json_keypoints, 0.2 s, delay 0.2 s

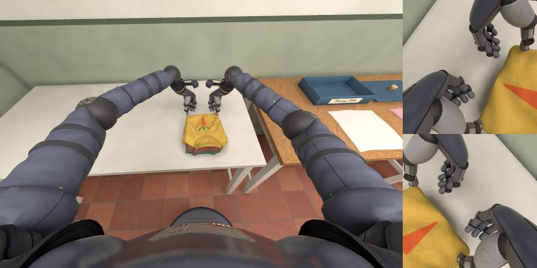R 652 -70 79, -35 1 -94, 85 43 -31, 37, tips 15 21 124, 21 73 126, 4 73 125, -13 74 122, -28 76 109. L 654 62 76, -36 1 -93, -82 48 32, 38, tips 15 -20 124, 21 -73 125, 4 -73 125, -12 -73 122, -28 -76 110. Base. Head 0 54. Camera 123 0 599, 58 0 -81, 0 -100 0
{"right": {"points": [694.0, -71.6, 191.2, 627.8, -82.6, 87.7, 676.1, -58.2, 69.9], "thumb": [14.9, 21.0, 124.3], "index": [20.7, 73.2, 125.7], "middle": [3.9, 72.7, 125.5], "ring": [-13.0, 73.9, 121.8], "little": [-27.8, 75.5, 109.0]}, "left": {"points": [697.4, 60.6, 188.5, 630.6, 75.9, 85.8, 678.0, 48.1, 67.2], "thumb": [14.8, -20.1, 124.0], "index": [21.3, -73.3, 125.4], "middle": [4.2, -73.1, 125.0], "ring": [-12.4, -73.2, 121.9], "little": [-27.9, -75.7, 109.6]}, "base": [0.0, 0.0, 0.000], "head": [0.001, 0.949]}

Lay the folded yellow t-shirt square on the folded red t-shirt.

{"right": {"points": [697.9, -74.4, 218.7, 643.8, -85.4, 108.3, 694.1, -61.0, 96.1], "thumb": [15.0, 20.1, 124.3], "index": [20.6, 73.2, 125.7], "middle": [4.0, 72.8, 125.4], "ring": [-13.0, 74.0, 121.8], "little": [-27.0, 75.1, 109.0]}, "left": {"points": [701.6, 62.8, 215.7, 647.8, 77.6, 105.6, 697.0, 49.8, 93.0], "thumb": [15.0, -20.1, 123.9], "index": [21.3, -72.8, 124.6], "little": [-27.9, -75.9, 109.6]}, "head": [-0.001, 0.949]}
